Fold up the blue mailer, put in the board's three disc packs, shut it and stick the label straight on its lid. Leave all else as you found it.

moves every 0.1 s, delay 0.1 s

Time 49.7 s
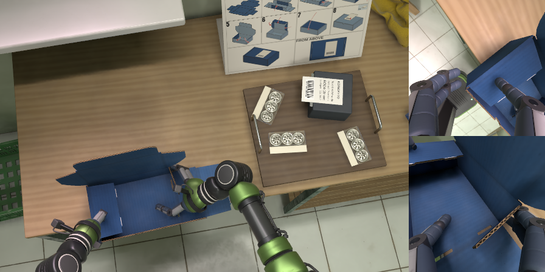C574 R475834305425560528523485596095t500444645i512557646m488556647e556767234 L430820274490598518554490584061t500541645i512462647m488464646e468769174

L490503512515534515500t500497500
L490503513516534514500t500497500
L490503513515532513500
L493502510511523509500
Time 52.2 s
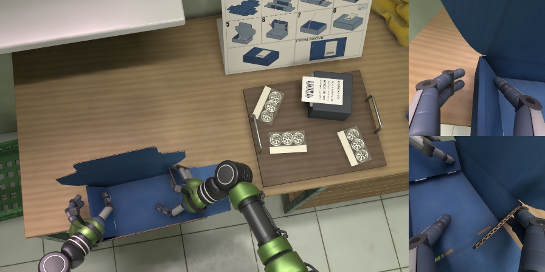C574 R475834305425560528523485596095t500444645i512557646m488556647e556767234 L425830296487562577597493522051t500539647i512470647m488470647e464771184

Lt500493499
Lt500493499
Lt500493499
Lt500493499
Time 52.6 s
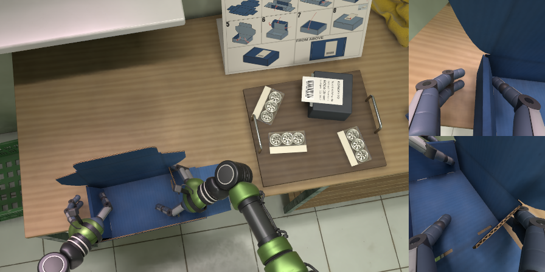C574 R475834305425560528523485596095t500444645i512557646m488556647e556767234 L424831296487561578597493522047t500535646i512470647m488470647e464771184

L498500499
Lt500494499
Lt500494499
hold
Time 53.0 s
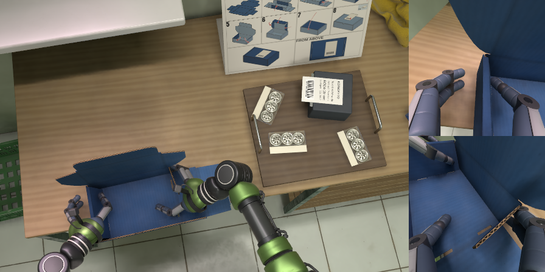C574 R475834305425560528523485596095t500444645i512557646m488556647e556767234 L424831296487561578597493522045t500532646i512470647m488470647e464771184

hold
hold
Lt500498500i500505500m500505500
Lt500499500
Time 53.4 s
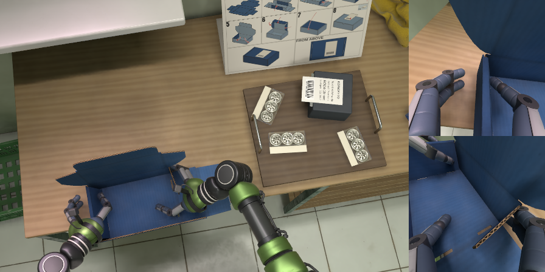C574 R475834305425560528523485596095t500444645i512557646m488556647e556767234 L424831296487562578597493522043t500531646i512471647m488470647e464771184

Li500505500m500505500
Li500506500m500505500
Lt500499500i500505500m500505500
Li500506500m500505500
